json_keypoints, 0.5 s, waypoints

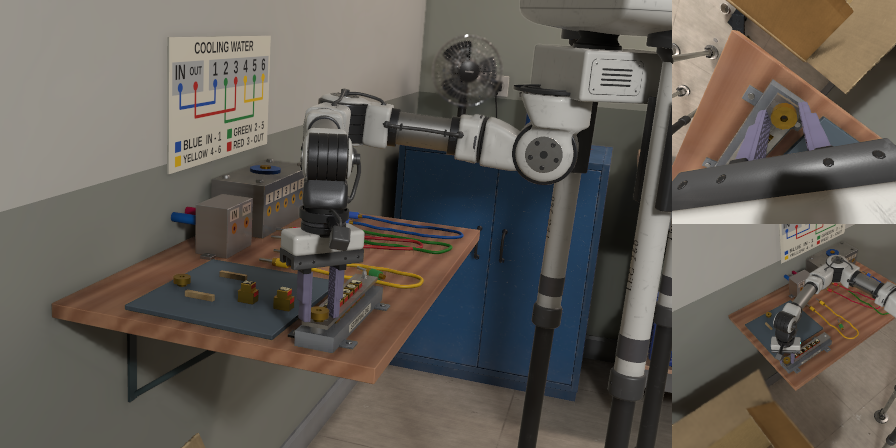R 660 218 55, 0 0 -100, 95 32 0, 36. Base. Camera 847 1292 470, -18 -95 -25, -98 17 6
{"arm": {"points": [659.9, 218.0, 175.4, 633.4, 208.8, 55.5, 685.9, 226.8, 55.4]}, "base": [0.0, 0.0, 0.000]}

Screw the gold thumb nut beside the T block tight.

{"arm": {"points": [659.8, 218.2, 175.5, 647.2, 193.1, 55.5, 672.1, 242.7, 55.4]}, "base": [-0.1, 0.0, 0.000]}
